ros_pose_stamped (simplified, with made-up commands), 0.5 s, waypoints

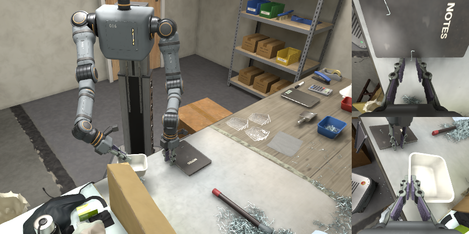R 582 109 97, -8 75 -66, 95 25 18, 2. L 488 287 22, 0 -1 -100, 70 72 0, 28. Camera 1468 377 930, -83 -6 -56, -9 100 3
right_pose: {position: {x: 0.5824, y: 0.1091, z: 0.0974}, orientation: {x: -0.524, y: -0.744, z: -0.313, w: 0.273}}
right_gripper: {position: 0.0020}
left_pose: {position: {x: 0.4881, y: 0.2869, z: 0.0220}, orientation: {x: 0.376, y: 0.926, z: -0.003, w: 0.001}}
left_gripper: {position: 0.0279}

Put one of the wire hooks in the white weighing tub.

right_pose: {position: {x: 0.5826, y: 0.1090, z: 0.0974}, orientation: {x: -0.524, y: -0.744, z: -0.313, w: 0.273}}
right_gripper: {position: 0.0004}
left_pose: {position: {x: 0.4882, y: 0.2868, z: 0.0226}, orientation: {x: 0.377, y: 0.926, z: -0.003, w: 0.002}}
left_gripper: {position: 0.0000}
